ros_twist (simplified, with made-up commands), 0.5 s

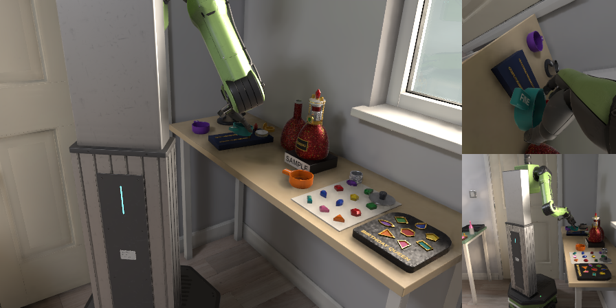R 333 -309 863, 27 -51 -82, 85 53 -5, 49, tips 15 5 125, 15 93 127, 6 45 63, -10 43 56. Base. Camera -1093 -371 1378, 91 7 -41, 9 -100 2

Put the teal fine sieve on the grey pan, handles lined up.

twist: {linear: {x: -0.001, y: -0.002, z: 0.000}, angular: {x: 0.00, y: 0.00, z: 0.00}}
gripper: {position: 0.034}
thumb: {thumb_x: 0.000, thumb_y: 0.000, thumb_z: 0.000}
index: {index_x: 0.000, index_y: 0.000, index_z: 0.000}
middle: {middle_x: 0.000, middle_y: 0.000, middle_z: 0.000}
ring: {ring_x: 0.000, ring_y: 0.000, ring_z: 0.000}
cmd_vel: {linear: {x: 0.000, y: 0.000}, angular: {z: 0.217}}
